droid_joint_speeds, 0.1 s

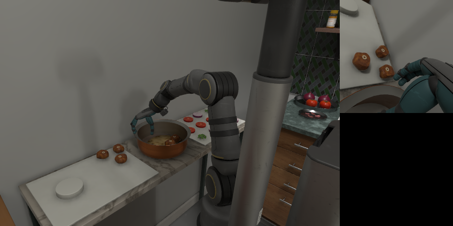R joints 30 16 9 98 38 51 -79, 510 -74 113, 1 0 -100, 80 61 1, 61, tips 13 3 105, 17 76 105, 3 76 106. Torso joints 452. Base. Camera -183 494 586, 63 -67 -40, -72 -70 2

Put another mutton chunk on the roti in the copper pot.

[-0.28, 0.17, 0.24, -0.17, -0.05, 0.08, -0.07, 0.25, 0.000, 0.000, 0.000, 0.000, 0.000, 0.000, 0.000, 0.000, 0.000, 0.000, 0.000, 0.000, 0.00]
